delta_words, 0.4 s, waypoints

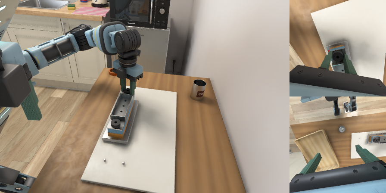R -169 210 163, 0 100 0, 0 0 100, 110. L -47 439 621, 0 100 0, 80 0 -60, 35. Base. Camera 529, 3 60 80, 100 -5 0

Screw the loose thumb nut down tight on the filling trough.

R right 0 L right 0 ccw 50 close 1
